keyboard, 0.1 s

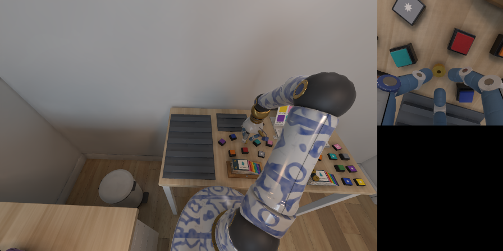R 307 697 474, 1 100 0, -98 1 20, 26, tips 0 -21 147, 18 11 146, -19 10 146. Base. Camera 743, 0 78 62, 100 0 0

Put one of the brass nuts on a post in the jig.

> f5
